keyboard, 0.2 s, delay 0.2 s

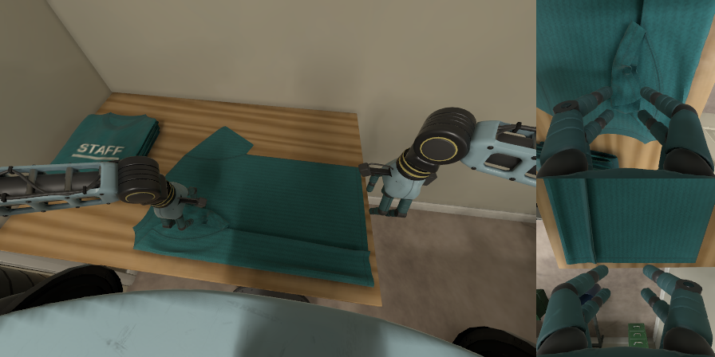R 272 464 228, 0 100 -1, 14 1 99, 44, tips 19 -30 131, 19 30 131, -19 30 131, -19 -30 131. L -225 540 232, 2 99 16, -14 16 -98, 35, tips 19 27 131, 19 -25 130, -19 -25 131, -19 25 130. Base. Head 8 58. Camera 1425, 0 85 53, 100 0 0

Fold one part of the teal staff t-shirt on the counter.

L> a1 f10 s4 i2 z4
